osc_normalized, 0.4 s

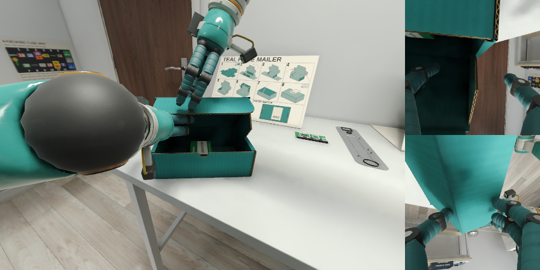R 499 8 184, -12 43 -89, -99 -1 13, 56, tips 0 -37 146, 12 36 147, -12 35 147. L 521 81 111, 91 4 -41, -5 100 -1, 102, tips 0 55 146, 12 -54 147, -12 -75 141. Base. Head -3 27. Camera 199 -5 251, 89 -5 -45, -5 -100 0

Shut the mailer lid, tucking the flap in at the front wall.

[0.000, 0.000, 0.000, 0.000, 0.000, 0.000, 0.14, 0.000, 0.005, -0.008, 0.000, 0.000, 0.000, 0.000, 0.000, 0.000, -0.122, 0.006, -0.014, 0.001, -0.003, -0.021, -0.49, 0.000, 0.000, 0.000, 0.000, 0.000, 0.000, 0.000, 0.097, 0.024, 0.000, 0.000, 0.000, 0.000, 0.000]
